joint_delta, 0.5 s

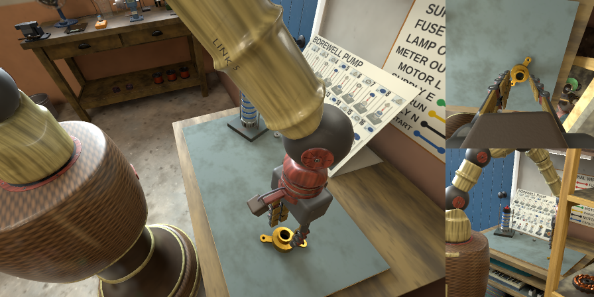R joints 50 26 33 84 0 38 -41, 419 -462 86, 1 0 -100, -17 -99 0, 45. Torso joints 299. Base. Camera 218 -561 555, 36 59 -72, 81 -58 -8

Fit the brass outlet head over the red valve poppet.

R498520508492500480501500 B500500500
